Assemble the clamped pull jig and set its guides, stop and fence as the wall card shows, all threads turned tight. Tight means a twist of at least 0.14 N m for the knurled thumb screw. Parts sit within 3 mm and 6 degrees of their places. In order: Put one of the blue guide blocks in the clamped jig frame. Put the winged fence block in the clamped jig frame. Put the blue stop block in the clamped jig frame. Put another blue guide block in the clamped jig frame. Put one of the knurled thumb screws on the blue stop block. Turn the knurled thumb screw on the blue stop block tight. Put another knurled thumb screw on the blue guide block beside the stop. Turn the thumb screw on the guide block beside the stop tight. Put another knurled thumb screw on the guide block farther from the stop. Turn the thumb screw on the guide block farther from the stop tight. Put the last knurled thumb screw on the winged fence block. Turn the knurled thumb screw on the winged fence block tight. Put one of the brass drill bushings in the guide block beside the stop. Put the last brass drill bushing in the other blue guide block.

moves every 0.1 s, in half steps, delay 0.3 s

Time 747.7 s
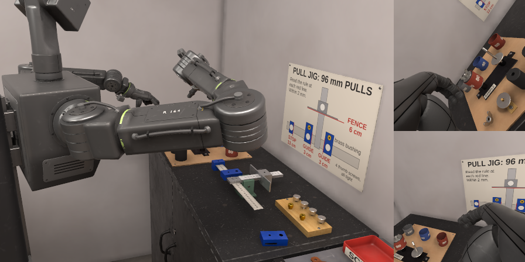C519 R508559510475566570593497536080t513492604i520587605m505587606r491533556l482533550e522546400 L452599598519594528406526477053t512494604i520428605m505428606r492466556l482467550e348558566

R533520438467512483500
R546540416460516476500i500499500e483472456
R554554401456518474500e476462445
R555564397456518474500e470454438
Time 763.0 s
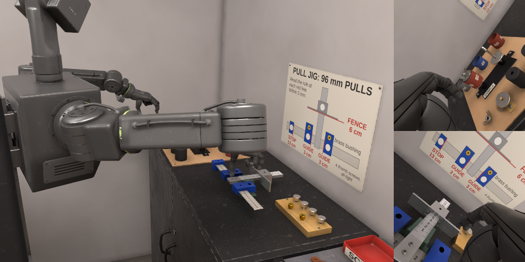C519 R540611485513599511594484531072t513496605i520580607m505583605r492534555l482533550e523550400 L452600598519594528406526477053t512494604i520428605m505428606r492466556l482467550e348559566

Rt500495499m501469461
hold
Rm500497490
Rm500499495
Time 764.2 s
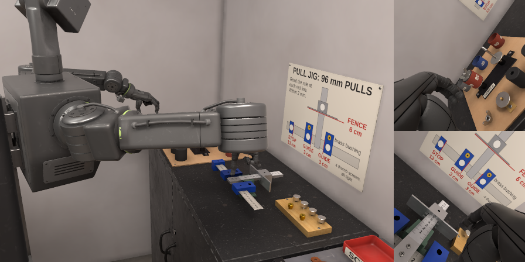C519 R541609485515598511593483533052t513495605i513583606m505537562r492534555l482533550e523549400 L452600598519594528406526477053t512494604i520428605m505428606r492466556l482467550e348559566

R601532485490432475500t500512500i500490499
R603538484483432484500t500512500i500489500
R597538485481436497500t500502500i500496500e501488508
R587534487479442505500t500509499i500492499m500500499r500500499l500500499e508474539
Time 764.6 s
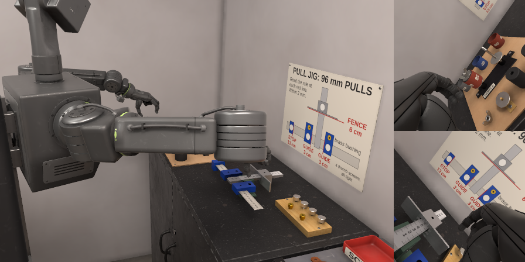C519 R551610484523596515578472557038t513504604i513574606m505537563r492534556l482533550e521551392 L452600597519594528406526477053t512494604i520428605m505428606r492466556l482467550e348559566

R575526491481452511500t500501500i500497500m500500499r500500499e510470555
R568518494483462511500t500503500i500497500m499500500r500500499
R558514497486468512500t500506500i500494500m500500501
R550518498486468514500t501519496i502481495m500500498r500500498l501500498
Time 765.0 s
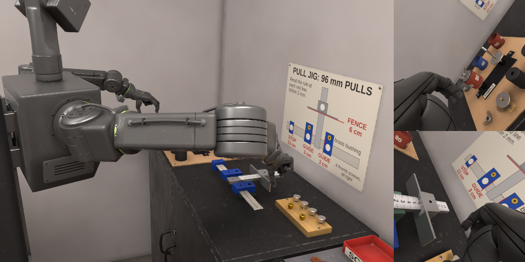C519 R566617482519598511552480583024t513514604i513564605m505537562r492534555l482533550e521549392 L452600597519594528406526477053t512494604i520428605m505428606r492466556l482467550e348559566

R544528497487464518500t500501500i499500500m501500500r500500501l500500501
R542540496487462520500i499507501l500500501
R530540496491468518500m500500501
R516534498494478511500
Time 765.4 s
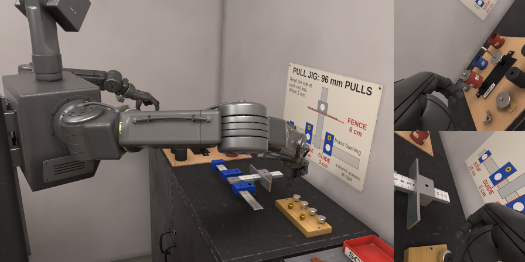C519 R576620481510599505537492592007t513525603i514552603m505537561r492534554l482533549e523550400 L452600597519594528406526477053t512494604i520428605m505428606r492466556l482467550e348558566

R506520497
hold
R500502498500500500500
R500500498
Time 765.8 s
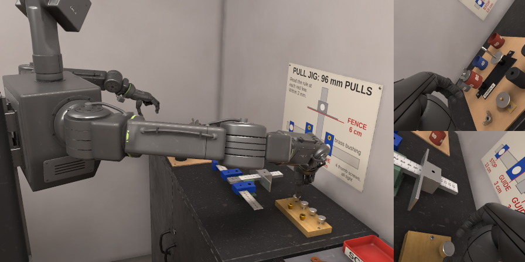C519 R580626481500600500522500598020t513517604i513563605m505536562r492534556l482533550e524561409 L452600598519594528406526477053t512494604i520428605m505428606r492466556l482467550e348558566

hold
hold
R498504498
R496510499
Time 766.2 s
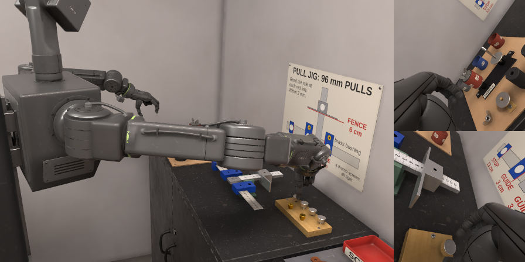C519 R580627481500600500521500598020t513516604i513563605m505536562r492534556l482533550e524563410 L452600597519594528406526477053t512494604i520428605m505428606r492466556l482467550e348558566

R496516499
R498520500
R498516498
R498512498
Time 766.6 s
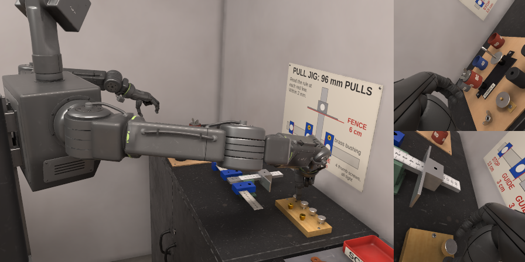C519 R580628481500600500521500598020t513516604i513563605m505536562r492534556l482533550e524563410 L452600597519594528406526477053t512494604i520428605m505428606r492466556l482467550e348558566

hold
hold
hold
Rt500505500i500495500
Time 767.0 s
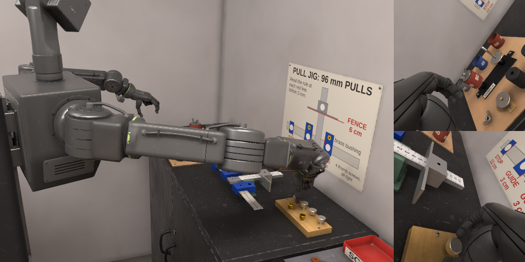C519 R580631481500600500521500598020t513516604i513563605m505536562r492534556l482533550e524565411 L452600598519594528406526477053t512494604i520428605m505428606r492466556l482467550e348558566

hold
Rt500505500i500495500
Rt500504500i500495500
Rt500504500i500495500
Rt500504500i500495500
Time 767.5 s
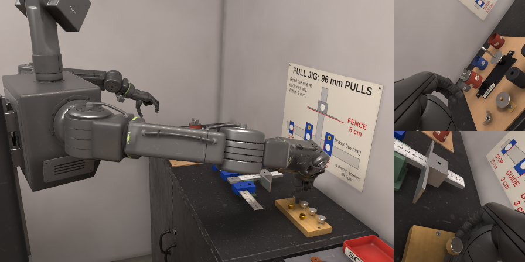C519 R580631481500600500521500598014t513520604i513559605m505536562r492534556l482533550e524565411 L452600597519594528406526477053t512494604i520428605m505428606r492466556l482467550e348558566

Rt499500500i500499500
Rt500505498i501494498r500500499l501500499
Rt501511497i502488496m500500497r500500497l501500498
Rt502515495i502486495
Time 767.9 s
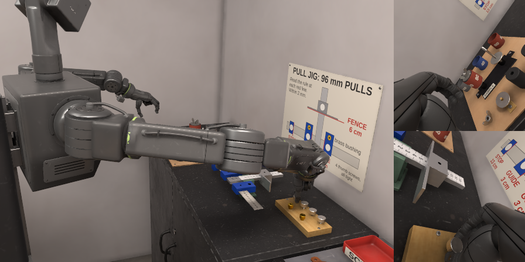C519 R580631481500600500521500598010t513523605i513555606m505536562r492534556l482533550e524565411 L452600597519594528406526477053t512494604i520428605m505428606r492466556l482467550e348558566

Rl501500498
Ri502487496m500500497r500500498l500500498
Rr500500498
Rm500500497r500500498l500500498
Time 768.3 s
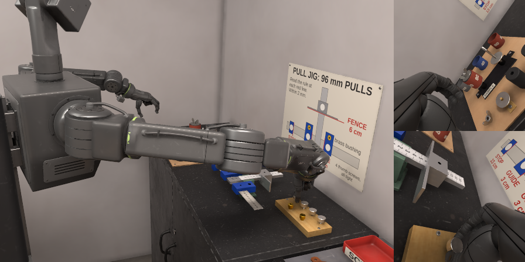C519 R580631481500600500521500598008t513524604i513553605m505537559r492534553l483533548e524565411 L452600597519594528406526477053t512494604i520428605m505428606r492466556l482467550e348558566

Rt501513496i501486495m500500497r500500498
hold
Rm500500498r500500498l500501498
hold
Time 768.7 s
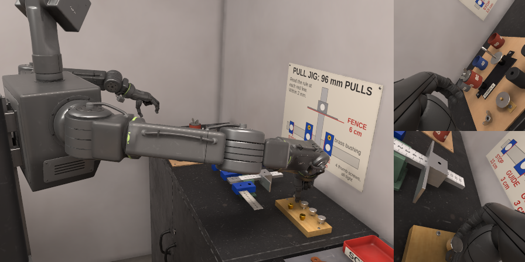C519 R580631481500600500521500598008t513525604i514554605m505537556r492534551l482533546e524565411 L452600597519594528406526477053t512494604i520428605m505428606r492466556l482467550e348558566

hold
R498498498m500501499r500501499l500501499
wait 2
R498482498
R496466499r500501499
R492446501500496500500
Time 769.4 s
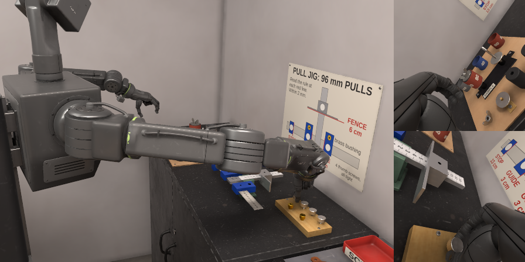C519 R580631481500600500521500598008t513524604i513554605m505537553r492534548l482535543e524565411 L452600597519594528406526477053t512494604i520428605m505428606r492466556l482467550e348558566

R481432509500492500500
R458428529500486500500
R433430549500480500500
R409438570500476500500e500458510
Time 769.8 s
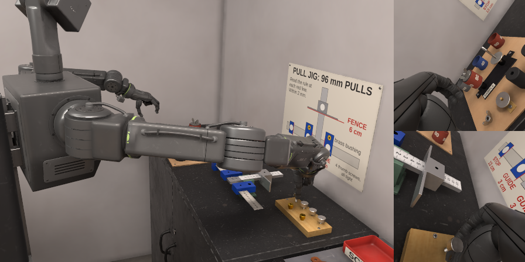C519 R580627481500600500521500598008t513524604i513554605m505538553r492535547l482535543e524563410 L452600597519594528406526477053t512494604i520428605m505428606r492466556l482467550e348558566

R395448583500474500500e499458522
R386460590500472500500e499464535
R383468593500472502500e499474545
R381474595500472502500e496476553
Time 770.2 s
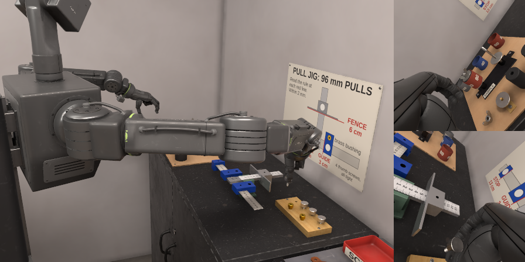C519 R572616488501600500512500599008t512524604i513554605m505538553r492535547l482535543e524557409 L452600597519594528406526477053t512494604i520428605m505428606r492466556l482467550e348558566

R381480595500472502500
R381484597500472500500
R381492597500472500500
R385500596502472500500e487498585
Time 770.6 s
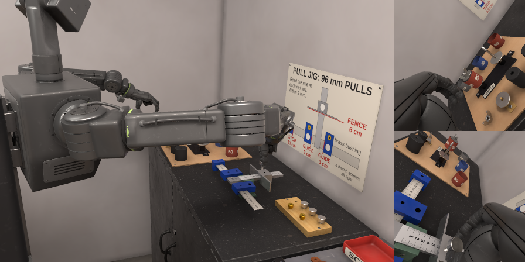C519 R554611503500600500497500600008t512524604i513554605m505538553r492535547l482535543e524551414 L452600598519594528406526477053t512494604i520428605m505428606r492466556l482467550e348559566

R390510591502472502500
R412520572502476502500
R435526552500482502500
R462526528
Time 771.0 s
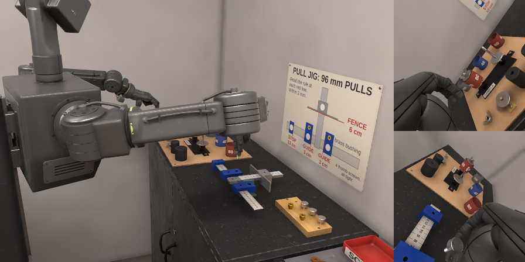C519 R535609519501600499481501598008t512524604i513554605m505538553r492535547l482535543e523550426 L452600598519594528406526477053t512494604i520428605m505428606r492466556l482467550e348559566

R480522513500494500500t502513497r499501499
R490514503
R496506499502498500500
hold
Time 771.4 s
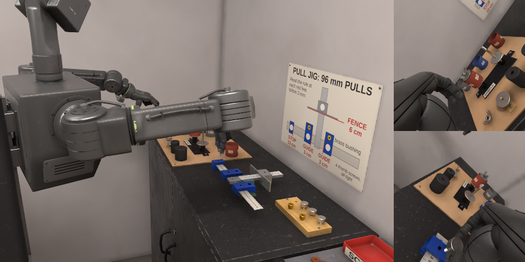C519 R523613529500600499471501596008t512524604i513554605m505538553r492535547l482535543e520552436 L451600598519594528406526477053t512494604i520428605m505428606r492466556l482467550e348559566

hold
Rt502514496i502487496
hold
hold
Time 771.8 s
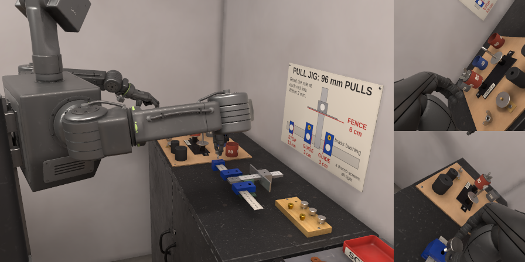C519 R522615530500600500469500595008t513524604i513553605m505538553r491536547l482535543e520553437 L452600598519594528406526477053t512494604i520428605m505428606r492466556l482467550e348559566

hold
R501498496
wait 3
R499500496
R499504496
R501508496
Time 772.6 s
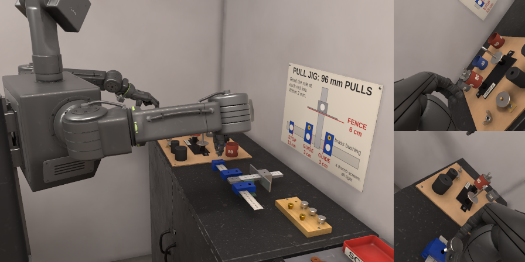C519 R522615530500600500469500595008t513524604i513553605m505538553r491536547l482535543e520553437 L452600598519594528406526477053t512494604i520428605m505428606r492466556l482467550e348559566

R501510496500502500500
R499512496
R499512496
R498512498
R500510498
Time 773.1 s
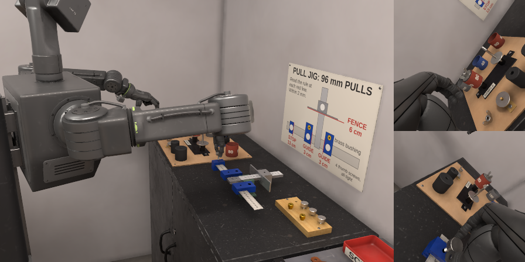C519 R523616530500600500469500595008t513524604i513553605m505538553r491536547l482535543e520554437 L452600598519594528406526477053t512494604i520428605m505428606r492466556l482467550e348559566

R500510498
R499506496
hold
hold
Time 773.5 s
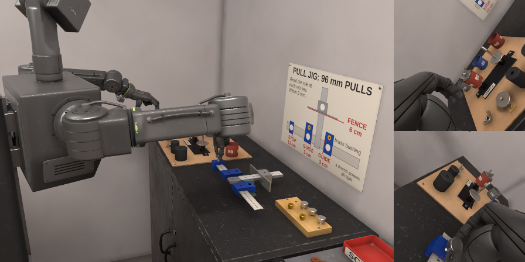C519 R522618530500600500470500595008t513524604i513553605m505538553r491536547l482535543e520555437 L452600598519594528406526477053t512494604i520428605m505428606r492466556l482467550e348559566

hold
Rt500509498i501492498
Rt500499500i500501500m500500501r500500501l500500501
Rt500495500i500505500m500500502r500499502l500500502
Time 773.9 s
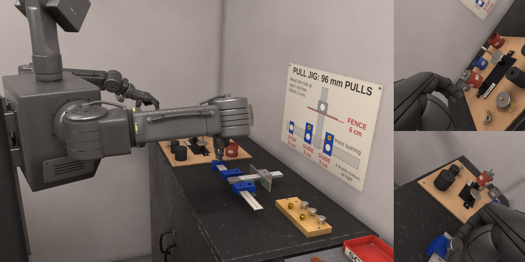C519 R522619530500600500470500595008t513524604i513553605m505538553r491536547l482535543e520556437 L451600598519594528406526477053t512494604i520428605m505428606r492466556l482467550e348559566

Rt497496500i504504500m500500503r500499502l500499502
Rt491499500i508500500r500500502
Rt488504500i512496500m500500502l501500501
Rt489506500i511494500r500500501l501500501
